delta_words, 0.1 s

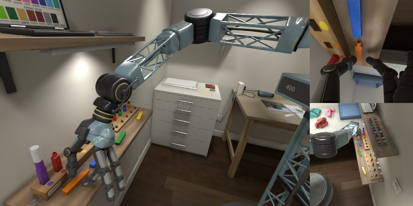R -197 403 343, -31 87 -39, 91 15 -38, 26, tips 0 -25 176, 30 124 157, 0 24 178, -30 124 157. Base. Camera 443, 3 41 91, 100 -7 0

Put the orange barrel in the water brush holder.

R left 1 down 7 tipaway 0 close 1t500500500i500500500m500499500r500500500 B500500500
